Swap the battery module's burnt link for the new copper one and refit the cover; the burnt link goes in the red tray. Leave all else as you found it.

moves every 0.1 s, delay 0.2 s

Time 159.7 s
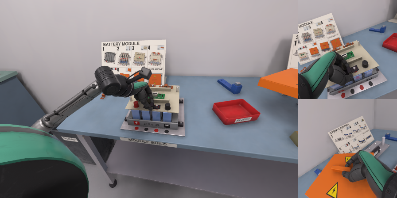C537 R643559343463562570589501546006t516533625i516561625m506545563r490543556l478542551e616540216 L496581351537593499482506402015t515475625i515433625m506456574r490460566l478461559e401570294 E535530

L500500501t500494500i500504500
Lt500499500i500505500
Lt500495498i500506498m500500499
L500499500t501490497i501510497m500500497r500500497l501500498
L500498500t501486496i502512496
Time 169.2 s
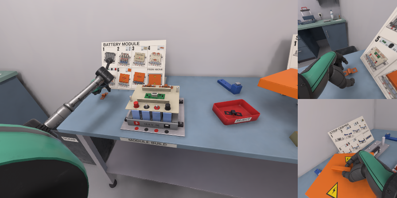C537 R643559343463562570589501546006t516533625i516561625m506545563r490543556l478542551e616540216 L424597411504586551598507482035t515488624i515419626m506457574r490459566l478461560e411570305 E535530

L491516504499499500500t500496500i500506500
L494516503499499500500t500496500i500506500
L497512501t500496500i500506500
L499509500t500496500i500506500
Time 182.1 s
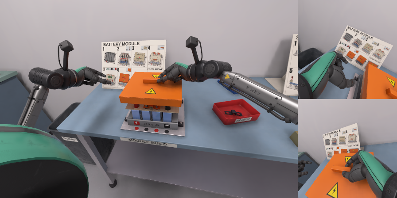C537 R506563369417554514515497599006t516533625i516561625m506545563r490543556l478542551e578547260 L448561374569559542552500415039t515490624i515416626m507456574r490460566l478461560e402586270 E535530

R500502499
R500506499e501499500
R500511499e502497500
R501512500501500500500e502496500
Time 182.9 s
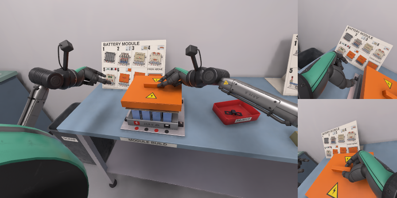C537 R506569369417554515515496599006t516533625i516561625m506545563r490543556l478542551e578546259 L448561374569559542552500415039t515490624i515416626m507456574r490460566l478461560e402586270 E535530

R500507499
R500506500
R500504500
hold
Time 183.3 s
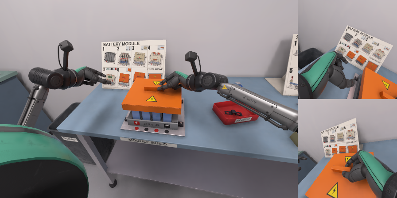C537 R506572369417554515515496599005t516533625i516561625m506545563r490543556l478542551e578548259 L448561374569559542552500415039t515490624i515416626m507456574r490460566l478461560e402586270 E535530

R500503500
hold
R500501499
R500499499
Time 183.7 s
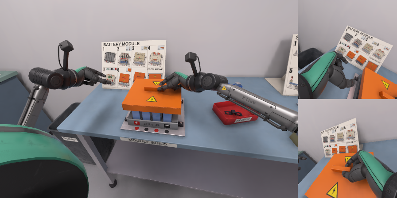C537 R507573369417554515515496599005t517533625i516560625m506545563r490543556l479542551e578548260 L448561374569559542552500415039t515490624i515416626m507456574r490460566l478461560e402586270 E535530

R500498500
R500496500
hold
hold
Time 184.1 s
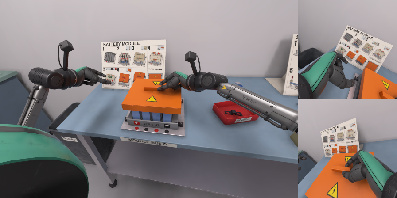C537 R506572369417554515515497599006t516533625i516561625m506545563r490543556l478542551e578548259 L448561374569559542552500415039t515490624i515416626m507456574r490460566l478461560e402586270 E535530

hold
R500498499500500500500t501506498i500494498
R500499499t501500500i501500500
Rt500499500i500501500
Rt500499500i500501500
R502497499t501498500i500502500
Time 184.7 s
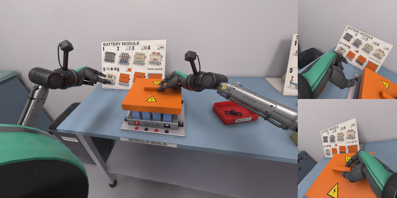C537 R506572369417554515515497599007t515531625i516562626m506545563r490543556l478542551e578548259 L448561374569559542552500415039t515490624i515416626m507456574r490460566l478461560e402586270 E535530

R504493499t501497500i500502500
R508487497500501500500t500492500i500508500m500498503r500500503l500499503
R512482495t499488500i499513500m500499504r500499503
R520477491499503499500t499485500i499516500m500499509r500498507l501498506
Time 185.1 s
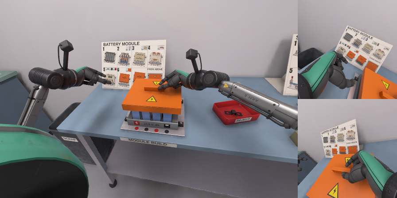C537 R507570369417554515515497599011t516529625i516564626m506545563r490543556l478542551e578547259 L448561374569559542552500415039t515490624i515416626m507456574r490460566l478461560e402586270 E535530

R526475487498504498500t500486500i500514500m500499507r500499504l500499503
R533474482498506498500m500500506l500500503
R537474479498507498500r500500502l500500502
R538474479498507498500
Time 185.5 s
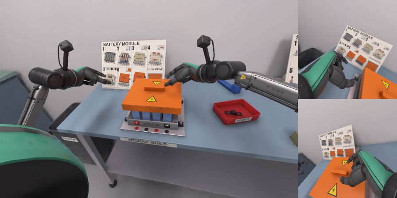C537 R514563366418555518519497598033t515514625i515581626m507543571r490541562l479540556e586541256 L448561374569559542552500415039t515490624i515416626m507456574r490460566l478461560e402586270 E535530

R535477481498506498500r500500502
R527482485498505498500m500500501r500500502l500500501
R518488490e511487486
R509493495499501499500l500499501e505491493
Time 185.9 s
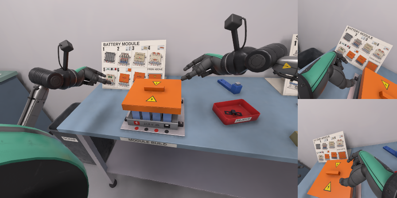C537 R531552358422558525530499595040t515509625i515585626m507544574r490541564l478540558e598531246 L448561374569559542552500415039t515490624i515416626m507456574r490460566l478461560e402586270 E535530

Rr500499501e501496498
Rl501499501
hold
hold
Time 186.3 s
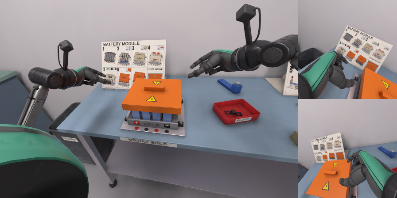C537 R534550356424559526532500595040t515509625i515585626m506543574r490541566l478539559e600527243 L448561374569559542552500415039t515490624i515416626m507456574r490460566l478461560e402586270 E535530

hold
hold
hold
hold
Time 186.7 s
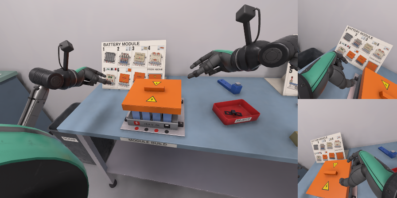C537 R534550356424559525532500595040t515509625i515585626m506543574r490540566l479539560e600528243 L448561374569559542552500415039t515490624i515416626m507456574r490460566l478461560e402586270 E535530

hold
hold
hold
hold
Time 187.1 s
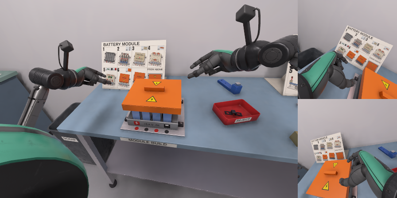C537 R534550356424559525532500595040t515509625i515585626m506543574r490540566l479539560e600528243 L448561374569559542552500415039t515490624i515416626m507456574r490460566l478461560e402586270 E535530

done
